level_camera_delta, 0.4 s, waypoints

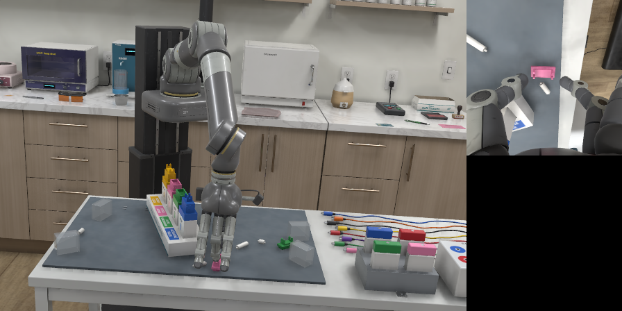R 3 631 1219, -1 100 -4, -11 -4 -99, 53, tips 0 -40 176, 30 123 159, 0 37 178, -30 124 157. Base. Camera 697, 2 30 95, 100 -6 0

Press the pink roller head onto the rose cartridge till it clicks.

R500523500500500500501t500500500i500502498m500500500r500500500 B500500500
